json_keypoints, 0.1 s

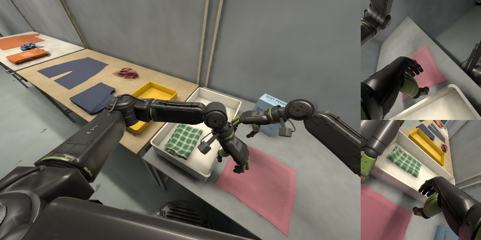R 467 -207 959, 0 0 -100, 41 91 0, 46, tips 15 16 124, 21 77 125, 4 77 125, -13 78 122, -27 80 109. L 304 -134 960, -1 0 -100, 41 91 0, 47, tips 15 -16 124, 21 -78 125, 4 -78 125, -13 -78 122, -27 -80 109. Base. Head 10 49. Camera 100 12 1414, 65 12 -75, 18 -98 0
{"right": {"points": [467.1, -207.6, 1079.1, 453.7, -237.3, 958.9, 480.9, -176.9, 959.2], "thumb": [14.9, 16.0, 124.4], "index": [20.9, 77.2, 125.4], "middle": [4.4, 77.3, 125.4], "ring": [-12.8, 77.9, 121.6], "little": [-27.3, 79.9, 108.9]}, "left": {"points": [304.2, -134.4, 1079.8, 317.2, -103.9, 959.8, 289.9, -164.8, 959.9], "thumb": [15.1, -16.0, 124.5], "index": [21.0, -77.8, 125.1], "middle": [4.2, -77.8, 125.5], "ring": [-13.0, -77.9, 121.5], "little": [-27.4, -80.1, 109.2]}, "base": [0.0, 0.0, 0.000], "head": [0.181, 0.850]}

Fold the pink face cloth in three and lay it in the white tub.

{"right": {"points": [460.4, -255.0, 1070.9, 446.5, -285.5, 950.9, 474.7, -225.3, 950.8], "thumb": [14.8, 15.9, 124.3], "index": [21.0, 77.7, 125.2], "middle": [4.2, 77.4, 124.8], "little": [-27.2, 79.9, 108.8]}, "left": {"points": [287.2, -171.3, 1072.3, 300.7, -142.0, 952.0, 272.6, -202.5, 952.6], "thumb": [15.1, -15.9, 124.3], "index": [21.0, -77.7, 125.6], "middle": [4.5, -78.1, 125.0], "ring": [-12.9, -78.1, 121.5], "little": [-27.6, -79.4, 109.4]}, "base": [-0.1, -0.1, 0.000], "head": [0.178, 0.850]}
